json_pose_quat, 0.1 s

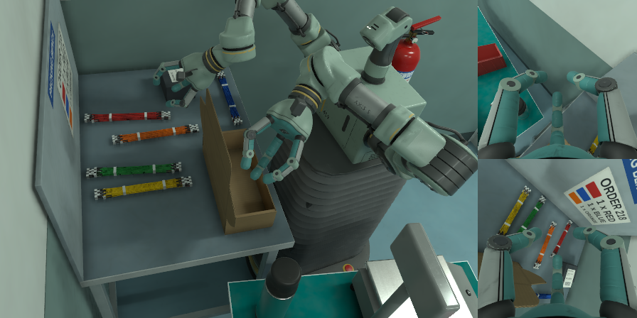R 585 -111 337, 63 -32 -71, -12 -94 33, 55, tips 0 -36 146, 31 18 147, -31 18 147. L 524 298 470, 75 49 -45, 66 -43 62, 36, tips 0 26 147, 23 -13 147, -22 -13 147. Base. Camera 789 721 1077, -30 -58 -76, -93 37 9
{"right": {"position": [0.585, -0.111, 0.337], "rotation": [0.176, 0.924, 0.002, 0.339], "gripper": 0.055, "thumb": [0.000, -0.036, 0.146], "index": [0.031, 0.018, 0.147], "middle": [-0.031, 0.018, 0.147]}, "left": {"position": [0.524, 0.298, 0.470], "rotation": [0.049, 0.665, 0.532, 0.522], "gripper": 0.036, "thumb": [0.000, 0.026, 0.147], "index": [0.023, -0.013, 0.147], "middle": [-0.022, -0.013, 0.147]}, "base": [0.000, 0.000, 0.000]}

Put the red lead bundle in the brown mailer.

{"right": {"position": [0.597, -0.165, 0.297], "rotation": [0.124, 0.959, -0.038, 0.251], "gripper": 0.056}, "left": {"position": [0.525, 0.297, 0.470], "rotation": [0.049, 0.665, 0.532, 0.521], "middle": [-0.023, -0.013, 0.147]}}
